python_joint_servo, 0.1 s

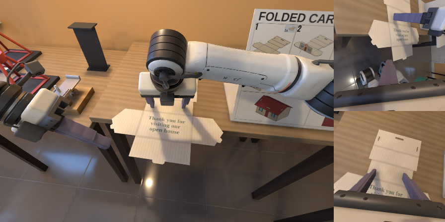R joints 84 12 -82 101 -120 97 85, 496 13 22, 44 0 -90, 1 -100 0, 90. L joints 25 69 -17 132 -74 77 47, 334 165 45, 5 -64 -76, -7 -76 64, 0. Torso joints 215. Base. Head 2 49. Camera 148 3 382, 66 3 -75, 4 -100 0
right.servo_j([1.474, 0.205, -1.423, 1.769, -2.101, 1.688, 1.480])
right.gripper.move(0.090)
left.servo_j([0.443, 1.202, -0.291, 2.301, -1.295, 1.348, 0.818])
left.gripper.move(0.000)
torso.move(0.215)
base.move(0.000, 0.000, 0.000)
head.move(0.038, 0.848)

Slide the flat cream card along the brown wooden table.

right.servo_j([1.483, 0.233, -1.400, 1.831, -2.066, 1.725, 1.504])
left.servo_j([0.440, 1.180, -0.321, 2.323, -1.339, 1.331, 0.847])
